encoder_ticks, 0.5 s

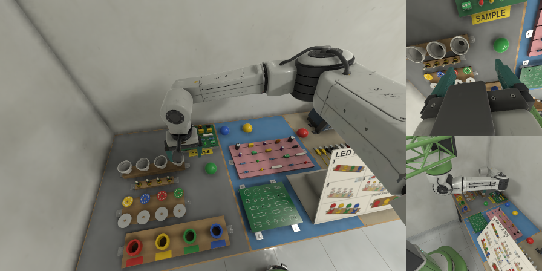R joints 44 84 -104 96 -97 77 -102, 787 46 153, 0 0 -100, -41 -91 0, 94. Torso joints 543. Base. Camera 506 152 619, 53 -35 -77, -55 -83 0
2547,3005,865,3142,939,2922,889,94,543,0,0,2048

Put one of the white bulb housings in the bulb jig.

2468,2960,855,2981,933,2890,816,63,543,0,0,2048
